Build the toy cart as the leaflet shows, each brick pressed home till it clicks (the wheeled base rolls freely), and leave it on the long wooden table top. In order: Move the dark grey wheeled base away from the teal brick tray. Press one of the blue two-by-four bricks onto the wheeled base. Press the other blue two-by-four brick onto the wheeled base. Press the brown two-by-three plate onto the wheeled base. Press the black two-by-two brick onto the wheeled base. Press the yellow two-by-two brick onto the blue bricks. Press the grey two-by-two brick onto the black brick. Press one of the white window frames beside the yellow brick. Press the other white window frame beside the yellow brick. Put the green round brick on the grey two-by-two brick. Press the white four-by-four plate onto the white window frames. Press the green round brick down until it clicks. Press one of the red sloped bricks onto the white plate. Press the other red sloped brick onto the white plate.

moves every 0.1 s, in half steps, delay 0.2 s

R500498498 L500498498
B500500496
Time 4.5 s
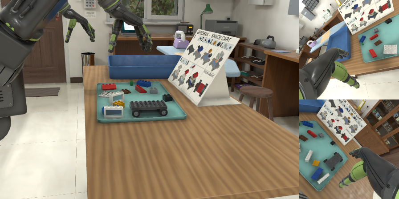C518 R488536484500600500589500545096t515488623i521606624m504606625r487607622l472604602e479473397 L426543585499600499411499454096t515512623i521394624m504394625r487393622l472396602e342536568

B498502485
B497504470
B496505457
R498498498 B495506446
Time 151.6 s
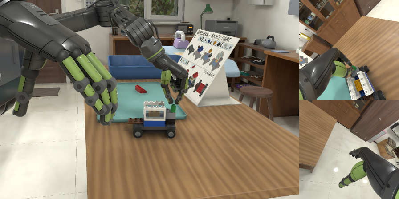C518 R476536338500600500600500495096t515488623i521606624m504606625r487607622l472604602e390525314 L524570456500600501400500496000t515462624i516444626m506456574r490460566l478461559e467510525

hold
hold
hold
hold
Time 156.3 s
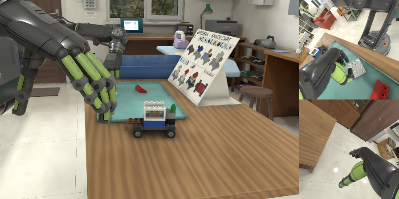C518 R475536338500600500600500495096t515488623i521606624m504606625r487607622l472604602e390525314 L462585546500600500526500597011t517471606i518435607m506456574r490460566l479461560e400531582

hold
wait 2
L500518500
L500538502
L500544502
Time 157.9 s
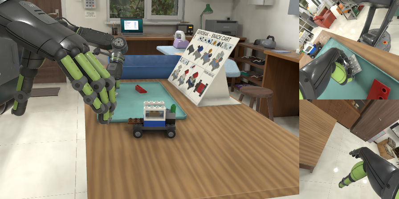C518 R475536338500600500600500495096t515488623i521606624m504606625r487607622l472604602e390525314 L463595547500600500525500597010t518471605i518435607m506456574r490460566l479461560e402531582

Lt500501501
Lt501498500i501504498m500500499r500500499l500500499
Lm500500497r500500497l500500497
Lt501496499
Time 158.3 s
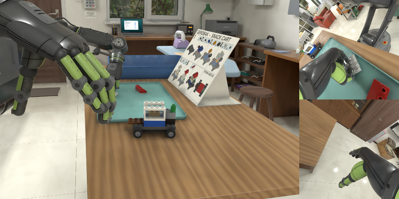C518 R475536338500600500600500495096t515488623i521606624m504606625r487607622l472604602e390525314 L463596547500600500525500597008t517470606i518437608m506456574r490460566l479461560e402531582

Li501505498m500500497r500500497l501500497
Lt501495498i501506498m500500497r500500497l501499498
hold
Lt501494498i501507497m500500497r500500497l500500498
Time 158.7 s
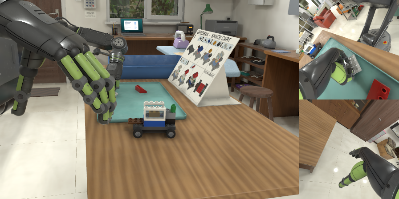C518 R475536338500600500600500495096t515488623i521606624m504606625r487607622l472604602e390525314 L463596546500600500525500597008t517469606i518437608m506456571r490460562l479461556e402531582

hold
L500500498t501493497i501508497m500500497r500499497l500500498
L500492498
L502474498500494500500m500500497r500499498l500499498
L509456494500486500500t500496498i500505498m500500497r500499498
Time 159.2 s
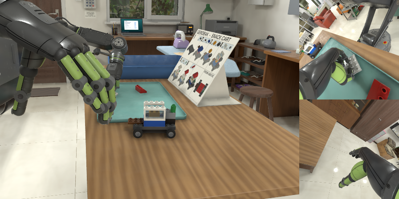C518 R475536338500600500600500495096t515488623i521606624m504606625r487607622l472604602e390525314 L463595546500600500525500597007t517469606i518437608m506456567r490460559l479460554e402531582

L535452476500470500500t500498498i500503498m500499498l500499499
L567454456500452500500r499499500
L589462440500442500500m500499501
L594468434500440500500i501504498m500500501
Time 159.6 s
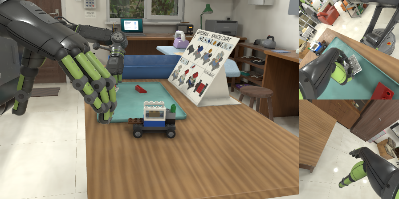C518 R475536338500600500600500495096t515488623i521606624m504606625r487607622l472604602e390525314 L466588544500600500513500599007t517469606i518437608m506456564r490458557l478459552e401531582

L595468427498438500500t500497498i501505498r500499500
L590468422498438500500t500496498i501506498m500500499
L582466414500438498500t500495498i501507497r500499499e563484479
L573464406500438498500t500494497l500499499e566476476
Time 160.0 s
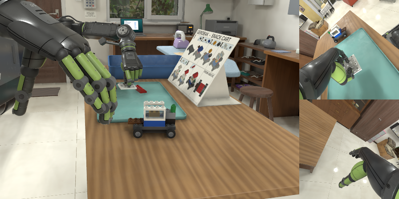C518 R476536338500600500600500495096t515488623i521606624m504606625r487607622l472604602e390525314 L486581530499600500468499595008t518469606i518437608m506455564r490458557l478459552e412530580

L560466399498438498500i501508496
L548468397500440498500
L539466391500440498500t501492496i502509496m500500499
L529468390500440498500
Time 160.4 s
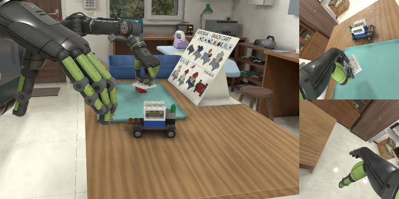C518 R476536338500600500600500495096t515488623i521606624m504606625r487607622l472604602e390525314 L502574510499600500429499570007t517469606i518437608m506455563r490457556l478458551e427526574

L517474387500440498500
L509478390500442498500e592462403
L503490399498446500500e580466399
L500502413498454500500e565476403
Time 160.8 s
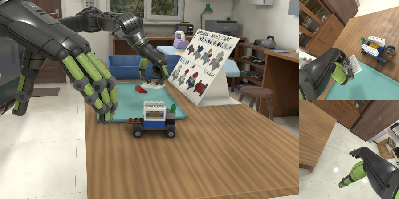C518 R476536338500600500600500495096t515488623i521606624m504606625r487607622l472604602e390525314 L509567482499600501404499526007t518469606i518437608m506455562r490457556l478458551e452517554

L497510428500468500500
L497512440500484500500
L498514459t500493497
L497512473t500496498i501506498
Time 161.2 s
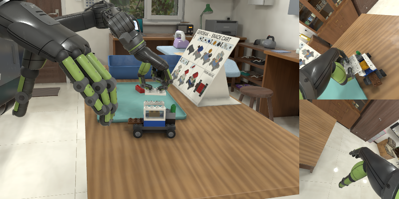C518 R476536337500600500600500495096t515488623i521606624m504606625r487607622l472604602e390525314 L510567465500600501400500499007t518469606i518437608m506455562r490457556l478458551e462514539

L496508487i500505498m500500501
L497502495m500500502r500500501l501501501
hold
hold
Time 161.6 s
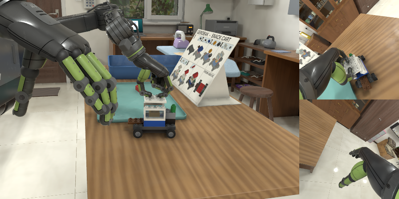C518 R476536338500600500600500495096t515488623i521606624m504606625r487607622l472604602e390525314 L509570458499600501400499496007t518469606i518438609m506455563r490457556l478458551e465515532

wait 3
Li501506497
Lm500500499
L497498504r500500499
L497498506l500499499
Lt499495497
Lm500500499
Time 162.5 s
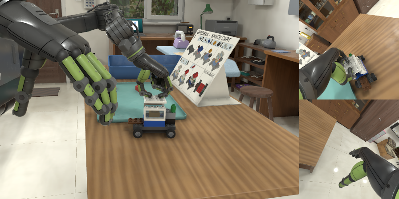C518 R476536338500600500600500495096t515488623i521606624m504606625r487607622l472604602e390525314 L509570458499600501400499497007t518469606i518438609m506455564r490457557l478459552e465515532

hold
Li501507497
Lt500494497
hold
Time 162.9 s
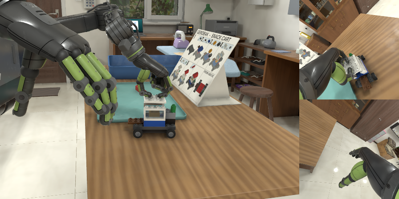C518 R476536338500600500600500495096t515488623i521606624m504606625r487607622l472604602e390525314 L509570458499600501400499497007t517469606i518438609m506455563r490457556l478458551e465515532

hold
L498504500500502498500
L498508500503504496500i502508496
L498508500
L498504502t500493497
L497504504i501508496
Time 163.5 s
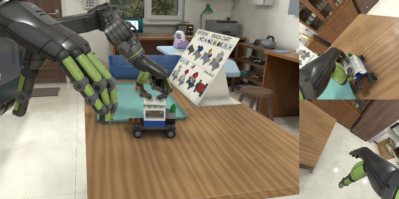C518 R476536338500600500600500495096t515488623i521606624m504606625r487607622l472604602e390525314 L509572458501600502400501498007t517469606i518438609m506455563r490457556l478458551e465515532

hold
L500502502
L500504502
hold
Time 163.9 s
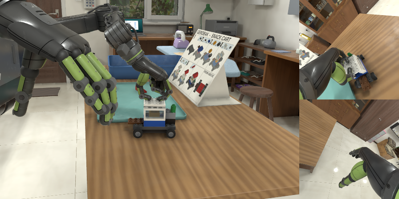C518 R476536338500600500600500495096t515488623i521606624m504606625r487607622l472604602e390525314 L509573458501600502400501498007t516469606i518438609m506455563r490457556l478458551e465516532

Lt501492496i502509496
hold
hold
hold
L498504502t500496498i501505498
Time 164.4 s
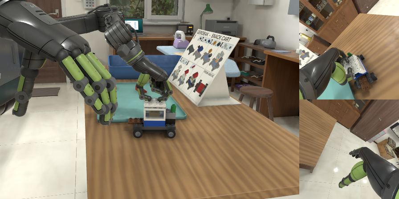C518 R476536338500600500600500495096t515488623i521606624m504606625r487607622l472604602e390525314 L509573458501600502400501498007t517469606i518438609m506455563r490457556l478458551e466516532

L498508502t499500500i500501500
L498512502t500502500i500498500
L498516502
L498518502
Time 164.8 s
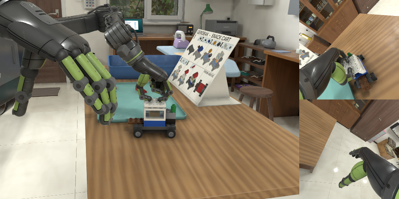C518 R476536338500600500600500495096t515488623i521606624m504606625r487607622l472604602e390525314 L509573458501600502400502498008t517469606i518437609m506455563r490457556l478458551e466516532

L498522502
L498524502t500502502
L496528501
L496532501t500503503i500499502
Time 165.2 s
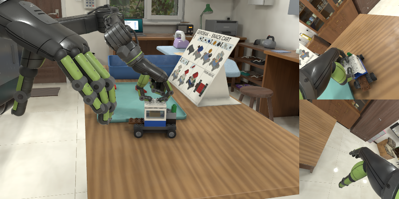C518 R475536338500600500600500495096t515488623i521606624m504606625r487607622l472604602e390525314 L509574458502600501400502498008t517469604i518436608m506455563r490457556l478458551e466517532

L498532502t500504504
L497530504500502510500
L497530504501502515500
Lt499505505i499499503
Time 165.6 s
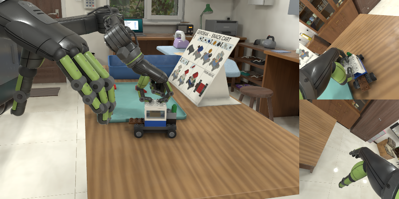C518 R475536338500600500600500495096t515488623i521606624m504606625r487607622l472604602e390525314 L509574458501600501400501498008t517469604i518436608m506455563r490457556l478458551e466518532

hold
L493532503501500496500e503508496
L493532503501500486500t499504504i500497504e500504500
L493532503502502490500t499505504i500497503e502512500
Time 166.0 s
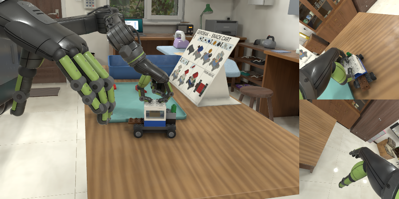C518 R475536338500600500600500495096t515488623i521606624m504606625r487607622l472604602e390525314 L510574458500600501400500498009t517470606i518438608m506455563r490457556l478458551e466518532

L495534503i500497502e502512498
L499534504502500513500t499507505i500498501e505514493
L499534504502500523500t499508506e505514493
L499532504501502518500
